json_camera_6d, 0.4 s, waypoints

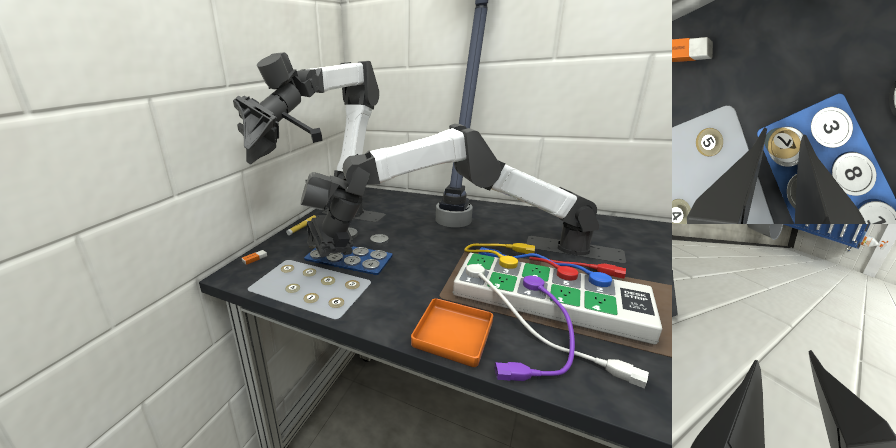R -178 -150 781, -57 69 -45, 11 -49 -87, 44. L -50 42 931, -33 69 65, 88 -3 48, 31. Camera 455, -7 -91 -40
{"right": {"position": [-0.178, -0.150, 0.781], "rotation": [0.816, 0.542, -0.204, 0.105, -0.485, -0.868], "gripper": 0.044}, "left": {"position": [-0.050, 0.042, 0.931], "rotation": [-0.349, -0.726, 0.592, 0.876, -0.029, 0.481], "gripper": 0.031}}

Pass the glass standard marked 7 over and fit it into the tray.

{"right": {"position": [-0.178, -0.150, 0.781], "rotation": [0.816, 0.541, -0.204, 0.105, -0.485, -0.868], "gripper": 0.044}, "left": {"position": [-0.046, 0.053, 0.934], "rotation": [-0.365, -0.717, 0.594, 0.880, -0.056, 0.472], "gripper": 0.030}}
